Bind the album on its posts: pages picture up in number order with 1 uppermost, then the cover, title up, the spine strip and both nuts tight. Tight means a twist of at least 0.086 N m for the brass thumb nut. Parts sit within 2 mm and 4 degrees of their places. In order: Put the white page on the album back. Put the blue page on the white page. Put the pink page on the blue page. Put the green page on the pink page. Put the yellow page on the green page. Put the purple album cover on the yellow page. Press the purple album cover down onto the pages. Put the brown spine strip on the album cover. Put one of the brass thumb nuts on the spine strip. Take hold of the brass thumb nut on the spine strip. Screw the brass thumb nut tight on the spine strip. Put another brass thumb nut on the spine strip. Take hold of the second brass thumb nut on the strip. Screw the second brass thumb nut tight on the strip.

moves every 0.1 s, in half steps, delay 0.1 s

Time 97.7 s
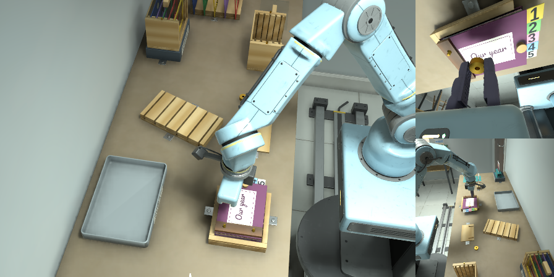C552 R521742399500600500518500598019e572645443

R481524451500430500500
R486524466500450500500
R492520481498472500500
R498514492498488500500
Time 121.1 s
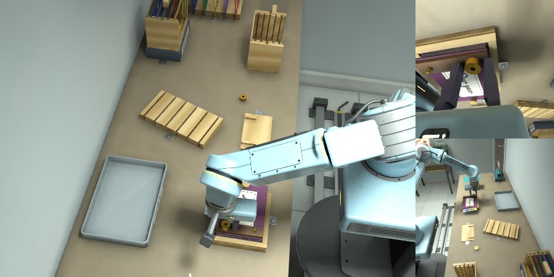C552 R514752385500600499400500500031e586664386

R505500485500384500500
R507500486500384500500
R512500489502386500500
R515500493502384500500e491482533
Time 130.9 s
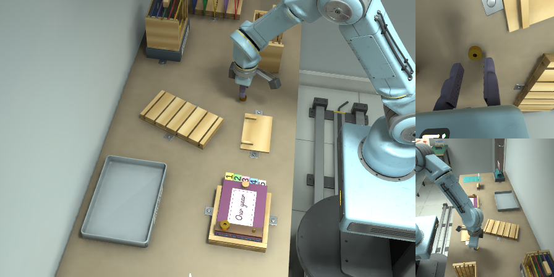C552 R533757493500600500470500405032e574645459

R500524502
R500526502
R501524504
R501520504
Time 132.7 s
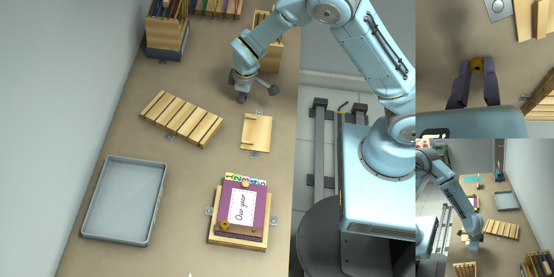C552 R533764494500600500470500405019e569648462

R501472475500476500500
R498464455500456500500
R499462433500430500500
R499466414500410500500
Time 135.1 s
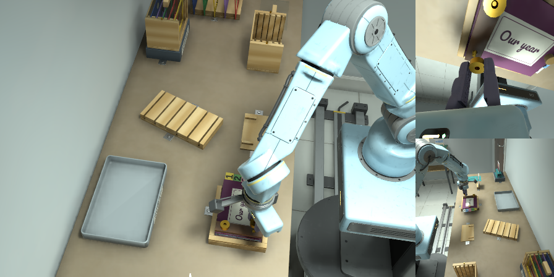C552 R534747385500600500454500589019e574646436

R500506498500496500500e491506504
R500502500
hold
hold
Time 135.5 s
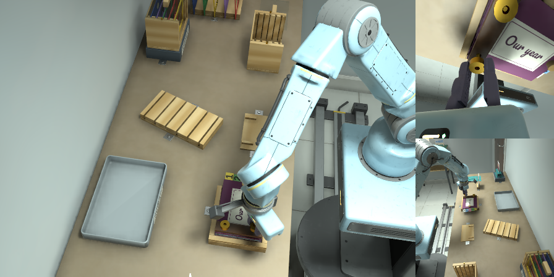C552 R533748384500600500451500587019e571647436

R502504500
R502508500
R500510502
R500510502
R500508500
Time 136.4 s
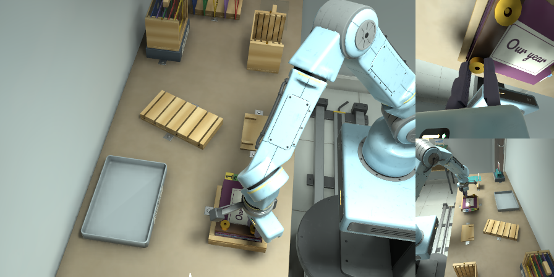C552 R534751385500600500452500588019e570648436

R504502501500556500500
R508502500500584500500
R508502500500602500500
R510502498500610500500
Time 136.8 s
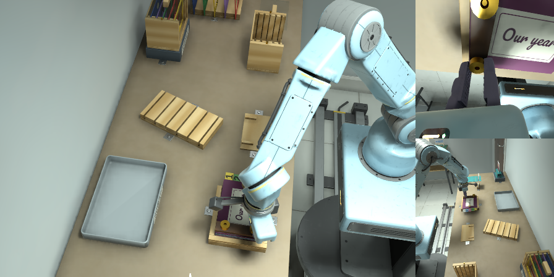C552 R535751385500600500488500599019e572647433

R509502496500608500500
R507502494500610500500
R506502492500610500500
R505502493500612500500
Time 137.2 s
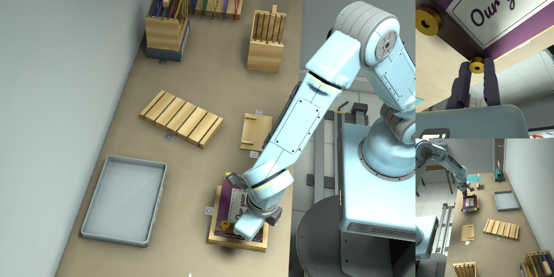C552 R537751384500600499566501575019e577645427

R502502491500610500500
R500502492502610500500e523500458
R498502492502610500500
R496502493500610500500
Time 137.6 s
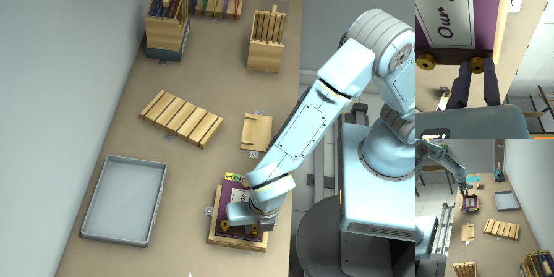C552 R537751382500600499600500500019e582644419

R494502493500610500500
R494502493502612500500
R493502495502612500500
R491502496500612500500
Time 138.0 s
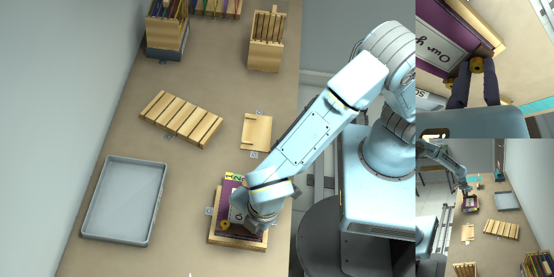C552 R536751380500600499566499425019e586645412

R491502498500608500500
R490502500500610500500
R490502502500612500500e518514461
R493502504500610500500e519516459
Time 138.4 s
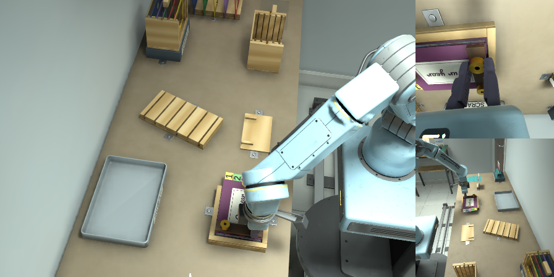C552 R534751380500600499488499401019e590647405

R493502506500608500500
R495502507500608500500
R496502509500610500500
R498502509500612500500
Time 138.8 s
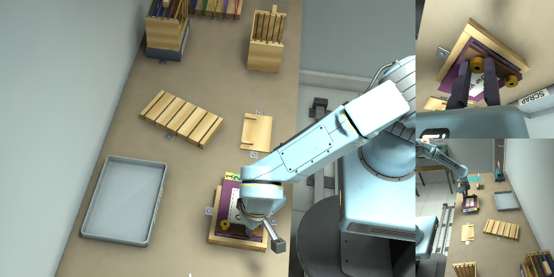C552 R533752381500600499418500443019e594650397

R500502510500610500500
R502502510500610500500
R504502509500610500500
R506502507500610500500e526532451
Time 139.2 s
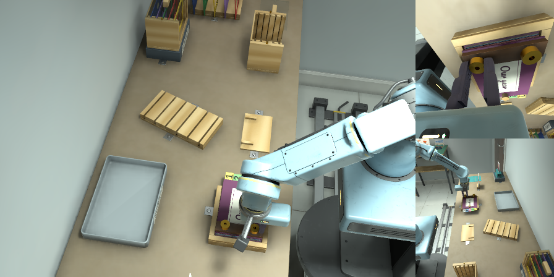C552 R533752383500600499403501524019e599654388

R508502506500610500500
R507502505500608500500
R509502504500610500500
R509502502500610500500
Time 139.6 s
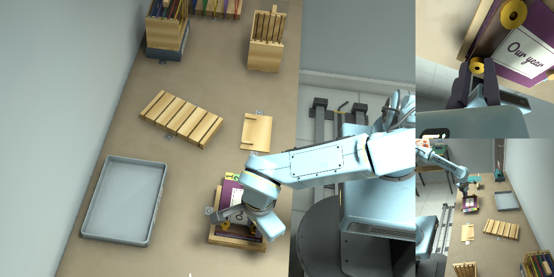C552 R534752385501600499454501589019e604661378

R510502500500608500500
R508502498500590500500
R506502499500572500500e518560455
R502502500500540500500
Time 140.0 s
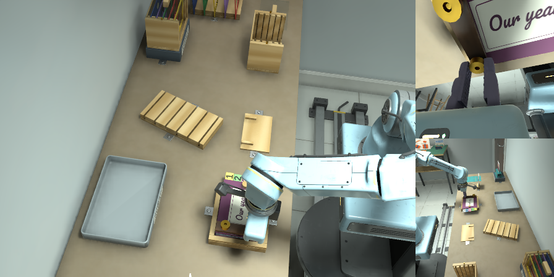C552 R536752385501600499530501595019e609671369

R502502498
hold
hold
R500502500500498500512
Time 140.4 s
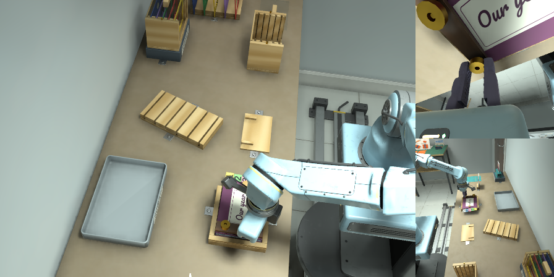C552 R536752385501600499546501589019e611676365

hold
hold
hold
hold
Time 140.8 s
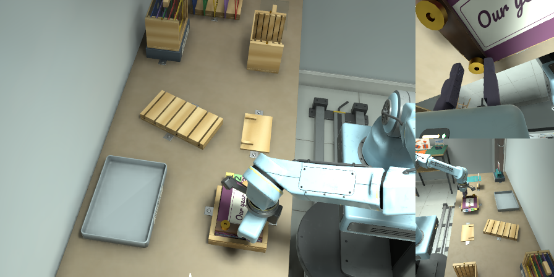C552 R536752385501600499546501589031e611676365

hold
R498500502500484500500
R495498507500458500500
R492498510500428500500
R490498508500402500500
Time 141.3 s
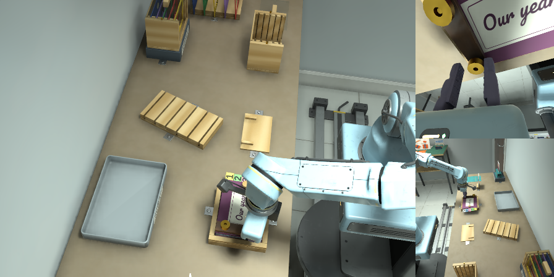C552 R536752385501600499525501597031e610674366

R486500503500390500500
R485500497500386500500
R487500495500386500500
R488498490500384500500
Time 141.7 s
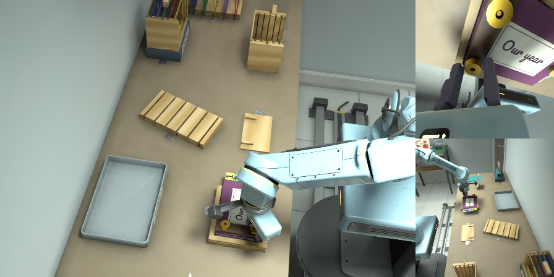C552 R533752386501600499444501583031e604663376

R491500488500386500500e476472540
R495500485500384500500e478476538
R496500484500386500500
R499498486500386500500
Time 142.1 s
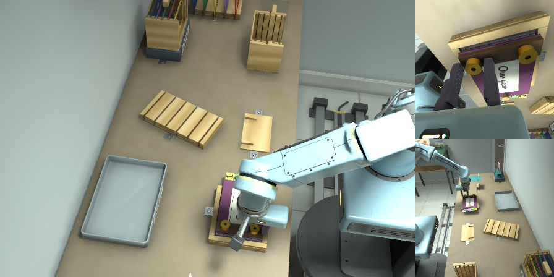C552 R531752383500600499400500508031e599656386

R505500487500386500500
R509500486500384500500
R510500488500388500500
R512500489500386500500
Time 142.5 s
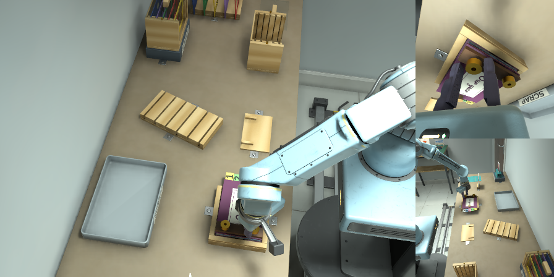C552 R532752379500600499430499428031e594651395

R513500495502386500500
R516500498502386500500e491486531
R516500500500386500500e489488531
R515500503500386500500e488486536
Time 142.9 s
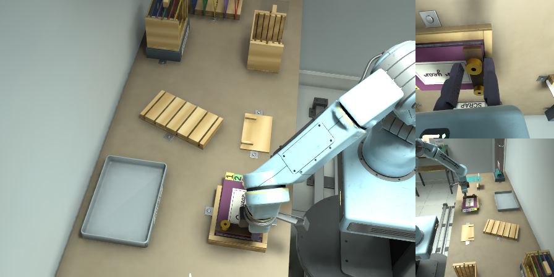C552 R535752378500600500512500401031e591647403

R514500507500386500500e484488537
R512500510500386500500e484490538
R509500512500386498500e484492538
R507500515500384498500
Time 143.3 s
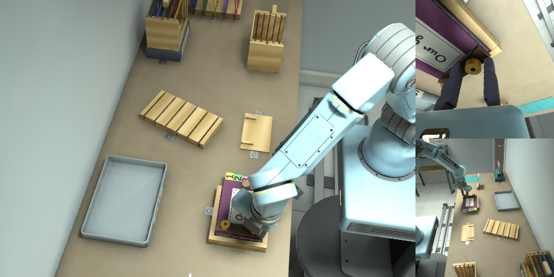C552 R538751380500600499584500445031e588644411

R504500516500384500500
R500500516500384500500
R495500513500386500500
R492500512500384500500
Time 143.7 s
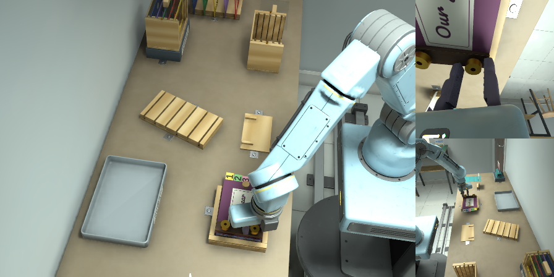C552 R539751383500600500595500530031e583644420

R490500508500394500500
R489500505498414500500
R492500500498442498500
R498500498500476498500
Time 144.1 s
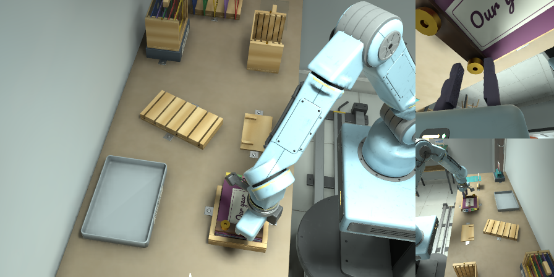C552 R536751385500600499551501586031e578644427

hold
R500500500
hold
R500500500500502500468
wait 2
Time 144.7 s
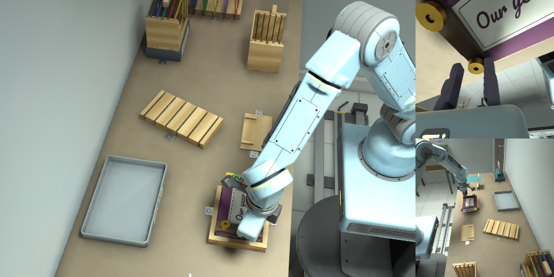C552 R536751385500600499546500589031e577645428

hold
hold
hold
R500500500500514500500
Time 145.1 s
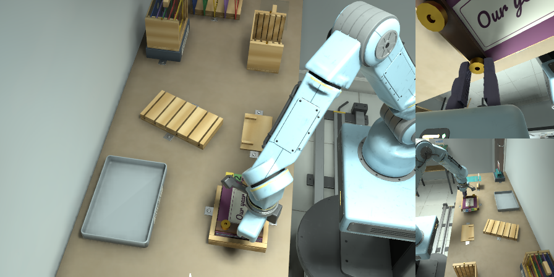C552 R536751385500600499546500589019e577645428

R501500496500540500500
R503500493500568500500e518496471
R505500493500592500500
R505500493500606502500
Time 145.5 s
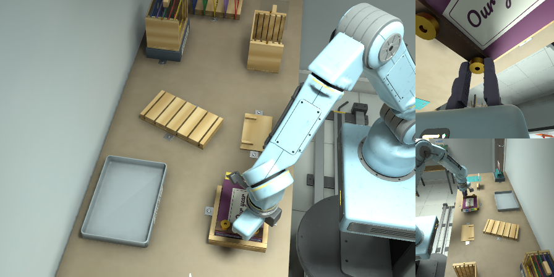C552 R537751384500600499570500572019e579645425

R505500493502608500500
R502500491502608500500
R500500492500608500500
R498500492500610500500
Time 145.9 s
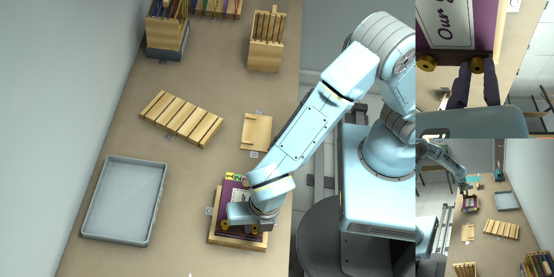C552 R537751382500600499600500498019e584644418

R496500493500610500500
R494500493500608500500
R492500494502608500500
R491500496502610500500e519510459
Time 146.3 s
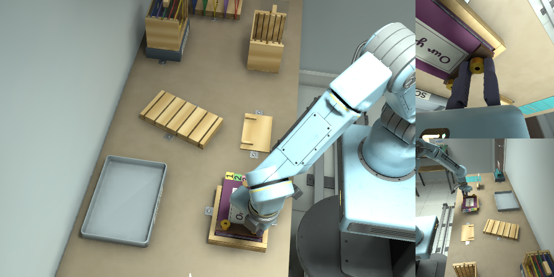C552 R537751381500600499565499424019e588645411

R491500498500608500500e519512459
R492500500500610500500
R490500502500608500500
R491500504500608500500
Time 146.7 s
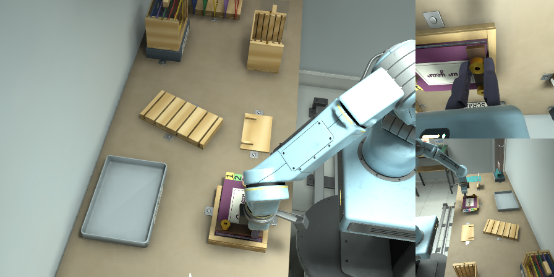C552 R535752380500600499487499401019e592647402

R493500504500608500500
R493500506500608500500
R495500507500610500500
R498500509500608500500
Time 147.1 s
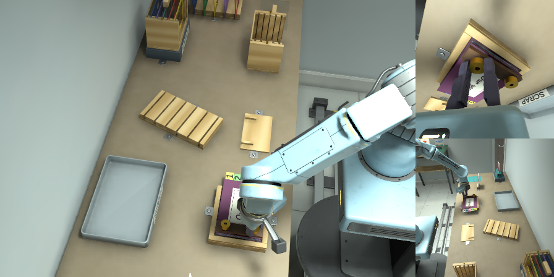C552 R533752381500600499418500443019e595650395

R500500508500608500500e523524456
R500500510500608500500e524528453
R502500510500608500500
R504500509500610500500
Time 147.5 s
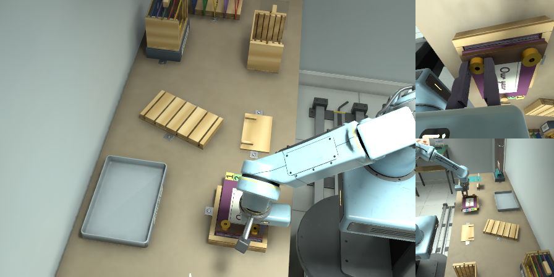C552 R533752383501600499402501522019e600656386

R506500507500610500500
R508500506500608500500
R509500504500608500500
R511500502500610500500
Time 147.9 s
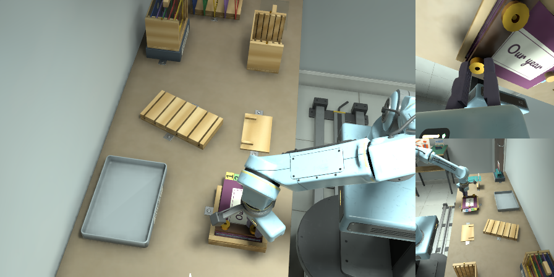C552 R534752385501600499452501587019e605663376

R510500500500610500500
R508500498500598500500
R506500499500582500500e517560457
R504500499500554500500e514558462
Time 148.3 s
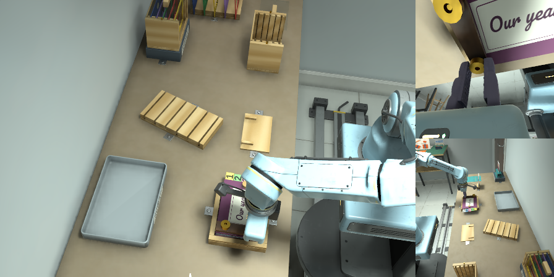C552 R536752385501600499530501595019e610674367

R502500500500524500500
hold
hold
R500500500500500500512
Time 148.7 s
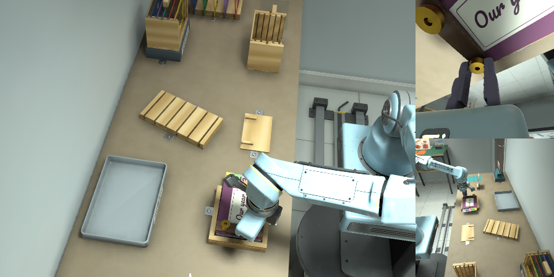C552 R536752385501600499553501585019e611681362

hold
hold
hold
R498500502500484500500
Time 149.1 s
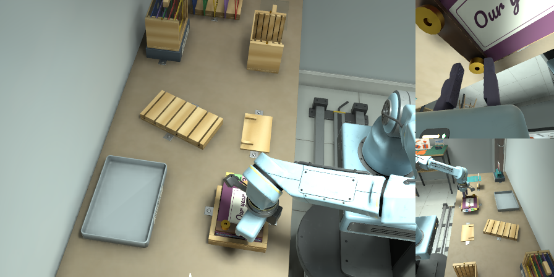C552 R536752385501600499553501585031e612681362

R497500507500456500500
R496500509500426500500
R492500508500402500500
R487500505500388500500
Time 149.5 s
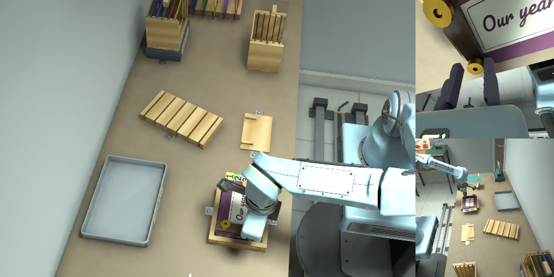C552 R536752386501600499523501597031e610676365

R483498498500384500500
R486498493500386500500
R488500490500386500500
R489500488500384500500
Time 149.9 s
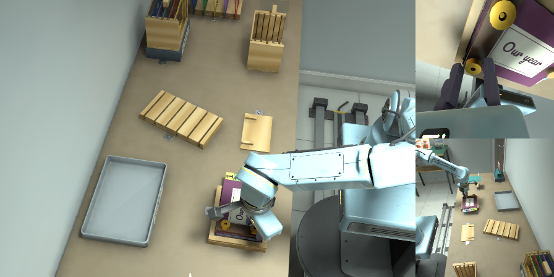C552 R533752386501600499441501581031e604664375

R493500487500384500500
R497498486500386500500
R499498486500386500500e482476537
R503500485500384500500
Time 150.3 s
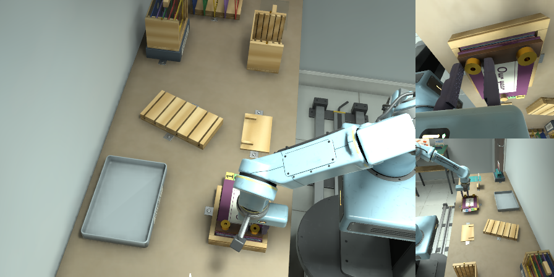C552 R531752383500600499400500506031e599656386

R507500484500386500500
R510500488500384500500
R512500491500386500500
R515500493502386500500
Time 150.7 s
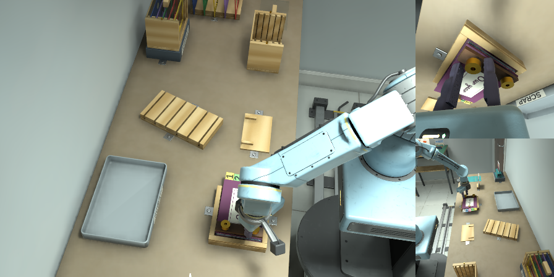C552 R532752379500600499433499426031e595651394

R516500496502384500500
R516500498500384500500e488486536
R515500503500386498500e489486533
R513500505500384500500
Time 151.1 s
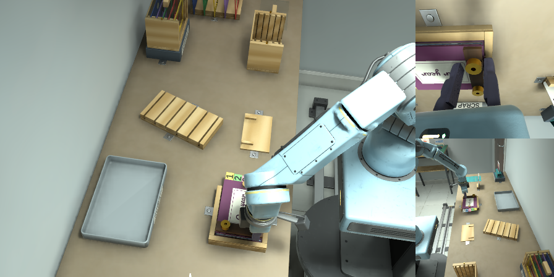C552 R536752379500600499515499401031e592647403

R512500510500384500500
R511500512500386500500
R507500513500386500500
R504500516500384500500
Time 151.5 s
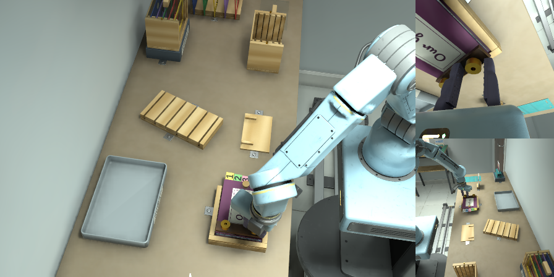C552 R538752380500600500586500449031e588644411

R502498516500384500500
R499500515500386500500e481498535
R493500514500384498500e478502532
R490500508500396498500
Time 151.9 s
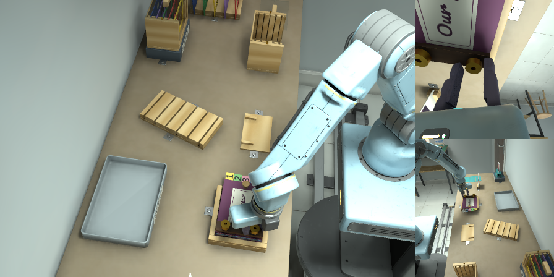C552 R539751384500600500594501535031e584643420

R489500505500414500500
R492500500500444500500
R496500499500476500500
R498500500500494500500
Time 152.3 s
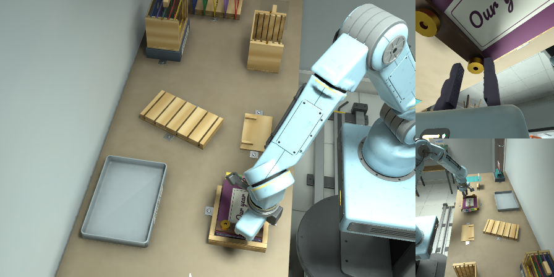C552 R537751385500600500554500584031e579644425

R502500500
hold
R500500500500500500468
hold
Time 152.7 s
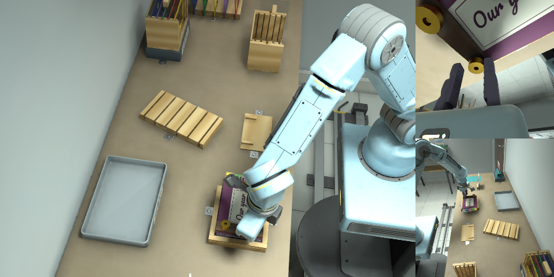C552 R536751385500600500552500585031e579644425

hold
hold
hold
hold
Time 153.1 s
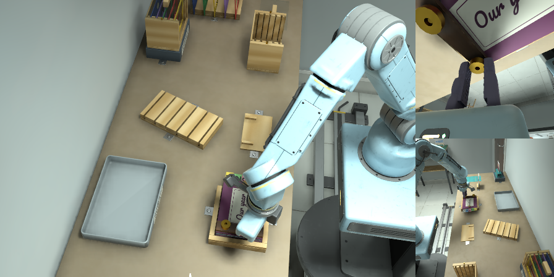C552 R536751385500600500552500586019e579644425

R502500500500516500500
R503500497500542500500
R505500493500570500500
R504500491500592500500
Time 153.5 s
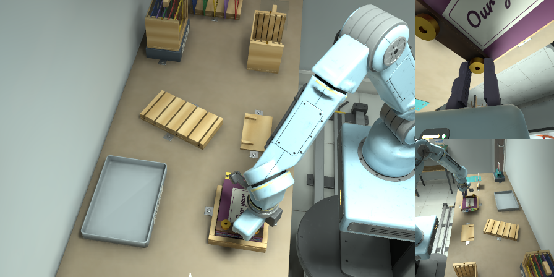C552 R537751384500600500570500572019e580644424

R504500491500604500500
R502500491500610500500
R500500490500608500500
R498500490500608502500e524504460
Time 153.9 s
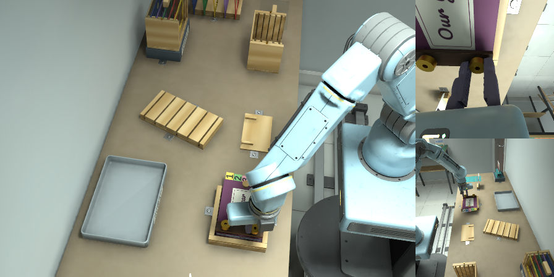C552 R538751382500600499600500500019e584644418

R496500493500608502500e523504458
R494500493500610500500e520506463
R492500494500608500500
R492500494500610500500
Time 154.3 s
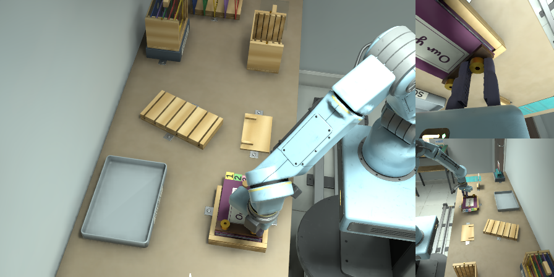C552 R536752381500600499567499426019e588645410

R493500495500608500500
R491500498500608500500
R492502502500608500500
R493502504500608500500
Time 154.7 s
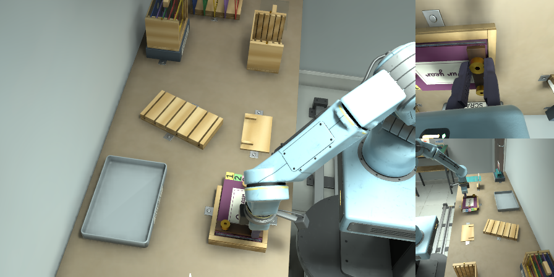C552 R535752380500600499490499400019e592647402

R493502504500608500500e517520457
R493502506500608500500e519522457
R494502508500608500500e517522459
R496502509500610500500
